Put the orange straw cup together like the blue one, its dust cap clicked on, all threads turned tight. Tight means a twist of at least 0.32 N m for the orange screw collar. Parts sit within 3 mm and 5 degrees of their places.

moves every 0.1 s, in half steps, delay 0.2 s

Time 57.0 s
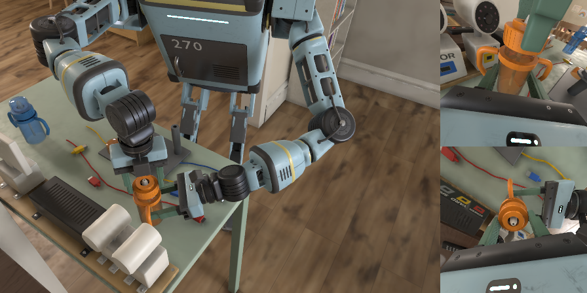C544 R458653376499600499596501528059e407592433 L455670377403521486485500599059e575646422

R500508500502544498500
R500506500500566498500
R500504500498578500500
R502504502498580500500
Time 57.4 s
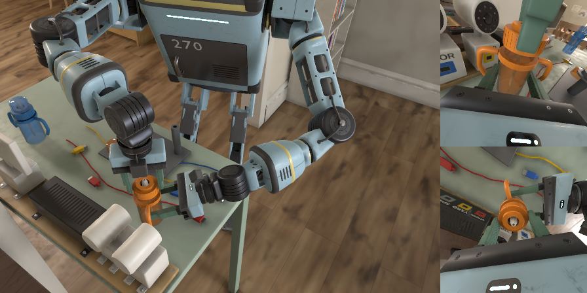C544 R458654376500600501599499511059e407592433 L455670377403521486486500599059e575646422

R502504500500568500500
R500504500500550500500
R500504500500530500500
hold
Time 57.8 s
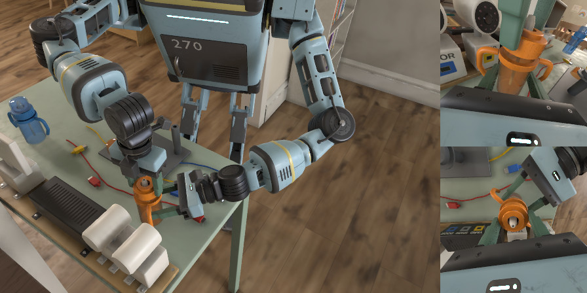C544 R458654376500600500588500452059e406593433 L455670377403521486486500599059e575647422

hold
R502504500498526500500
R502504500498556500500
R500504500498582500500
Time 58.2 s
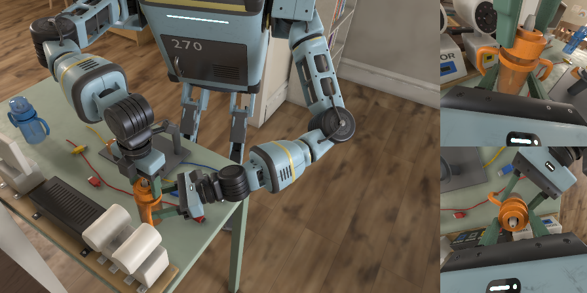C544 R458654376500600500581500442059e406593433 L455670377403521486486500599059e575647422

R500504500498600500500e500492500
R500504498498608500500
R500504498498610502500
R500504500500610502500
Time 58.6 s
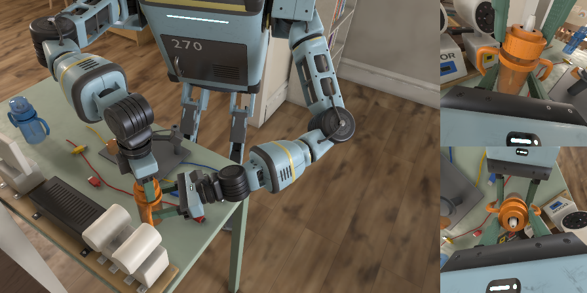C544 R458654376501600500539500408059e406592434 L455670377403521486486500599059e575647422

R500504500498610502500
R500504498498610502500
R500504498500612502500
R500504498500612502500e504490500
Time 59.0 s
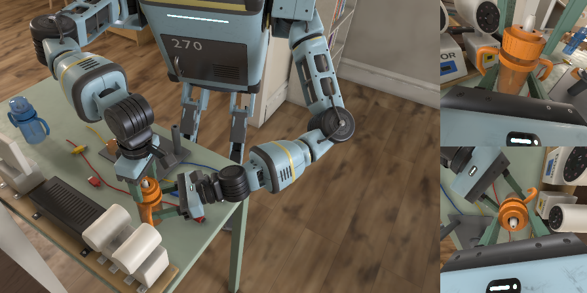C544 R458655376501600500449500414059e407591433 L455670376403521486485500599059e575647422

R500504498498612502500
R498504498500612504500
R498504498500610502500
R498504498500610504500
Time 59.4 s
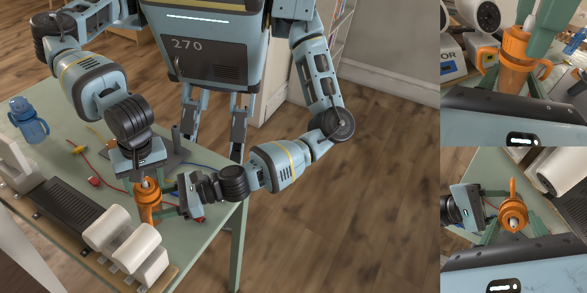C544 R459655376501600500402501481059e407590433 L455670376403521486485499599059e575647422

R498504500500610504500
R496504500502610502500
R496504500502612502500
R496504500502612502500e506488499
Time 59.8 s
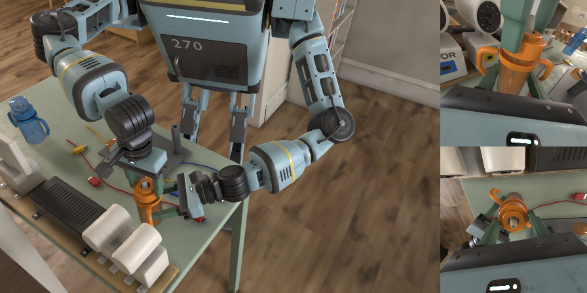C544 R459655376501600500419501559059e407589433 L455670376403521486485499599059e575646422

R498504500502610502500
R498504500504610502500
R498504502504606502500
R498504502504584502500
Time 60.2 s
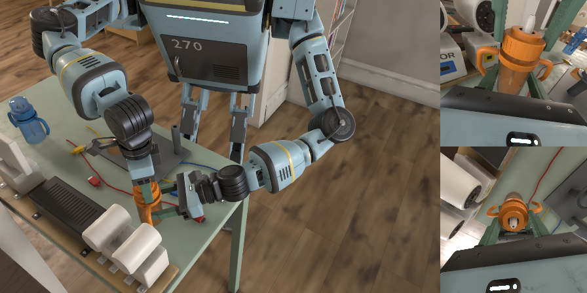C544 R459655376502600499490501599059e407587433 L455670376403521486485499599059e575646421

R498504502504556500511
R498504502504528500500 L500500500
R498504502504510500500
hold
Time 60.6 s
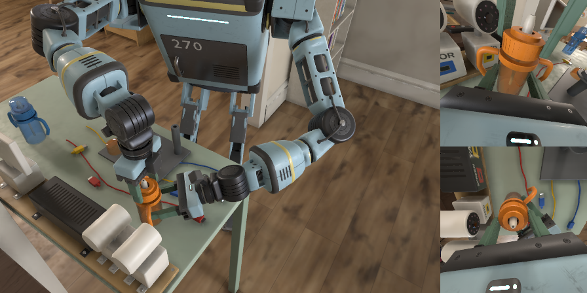C544 R458655376501600499544500590068e408586433 L455670377403521486486500599059e575646421

R500500500502492500500
R500498500500452500500
R500500500500412500500
R500500500500394500500
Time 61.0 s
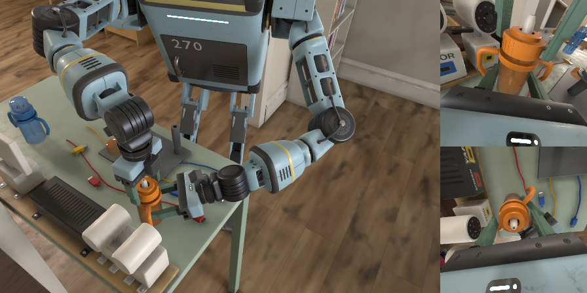C544 R458656376501600501539499592070e408587433 L455670377403521486485500599059e575646422

R500500500500392498500
R500500500502390498500
R500502500500390500500
R500500500500390500500
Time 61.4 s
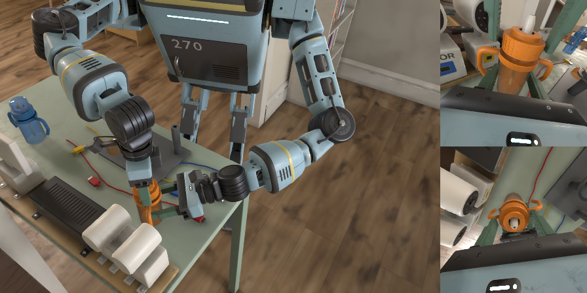C544 R458656376501600501462499593070e408589433 L455670377403521486485500599059e575646422

R498500500500390500500
R500500500500390498500
R500500500500390498500
R500500500500390500500e500498500
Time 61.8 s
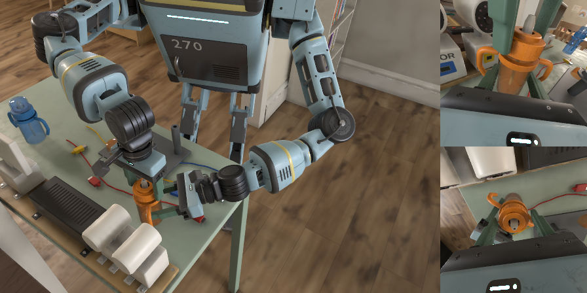C544 R458656376500600501406500534070e407590433 L455670377403521486485500599059e575646422

R500500500500390500500
R502500500500390500500
R500500500500390500500
R500500500500390498500
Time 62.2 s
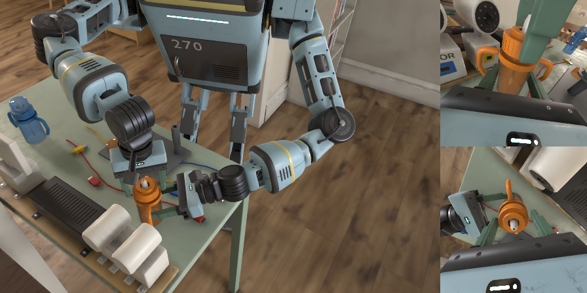C544 R458656376500600500412500453070e407591433 L455670377403521486485500599059e575646422

R500500500502390498500
R498500500500392500500
R500500500500390500500
R500500500500390500500
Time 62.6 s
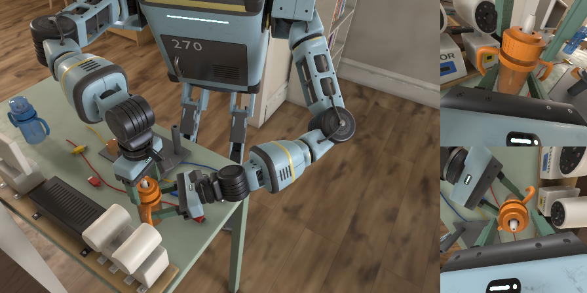C544 R458656376500600500475500403070e406592433 L455670377403521486485500599059e575646422

R500500498500390500500
R500500500500390498500
R500500500502390498500
R500500500502390500500e502498500
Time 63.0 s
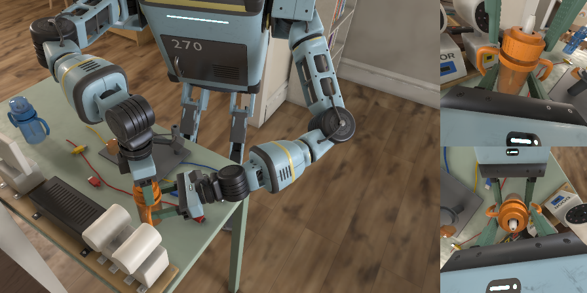C544 R458656376500600499546499411070e406593433 L455670377403521486485500599059e575646422

R500500500500394500500
R500500500500410500500
R500500500500430500480
R500500500500460500500
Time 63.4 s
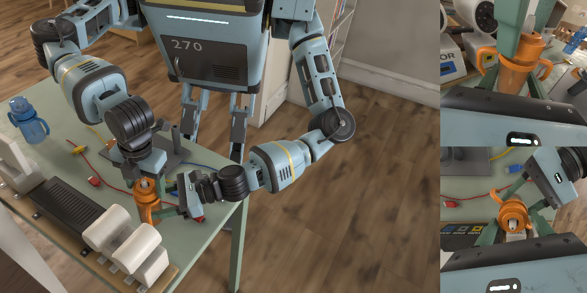C544 R458656376501600500598499481070e406593433 L455670377403521486485500599059e575646421

hold
hold
R500500500500504500500
R500500500500528500500
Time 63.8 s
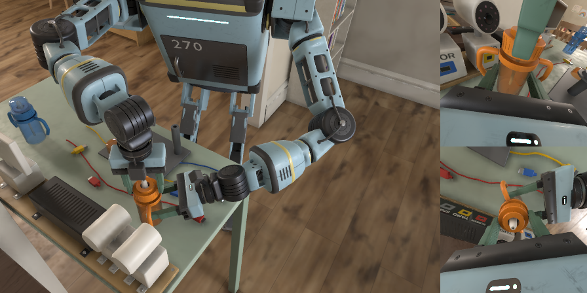C544 R458656376501600500600499506059e406594433 L455670377403521486485500599059e575646421

R500502500500556500500
R500502500500580500500
R500502500500598500500
R500502500500606500500e502492500
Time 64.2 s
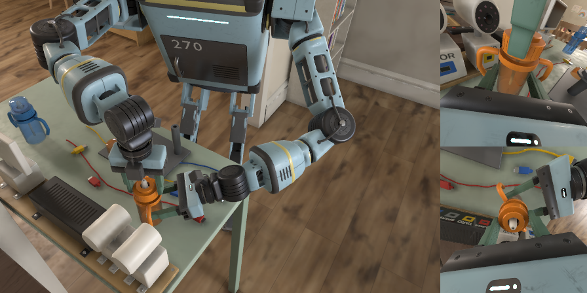C544 R458656376501600500597499477059e406594433 L455670377403521486486500599059e575646422

R500502500500606502500
R500502500500606502500
R500502500500608502500
R500502500500608500500
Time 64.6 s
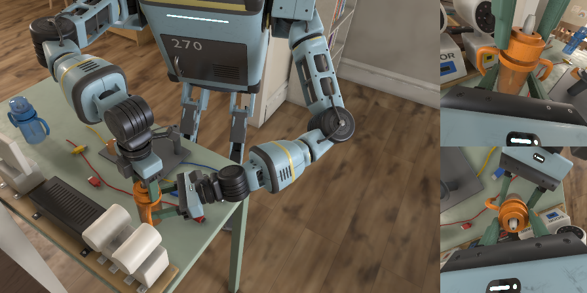C544 R458656376501600500561499421059e406592434 L455670377403521486486500599059e575647422

R500502500500608500500
R500502500500608502500
R500502500502606502500
R500502500502608502500e506494499
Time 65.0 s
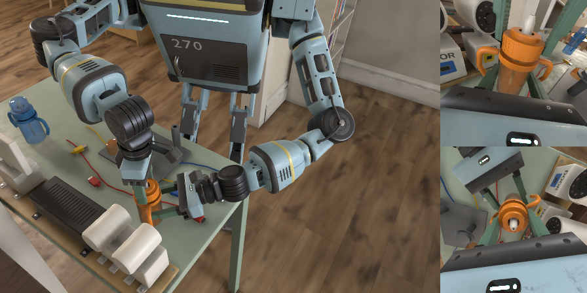C544 R458656376501600499474499403059e406592434 L455670377403521486485499599059e575647422

R500502500500608500500
R500502500500606500500
R500502500502606500500
R500502500502608500500e506492499
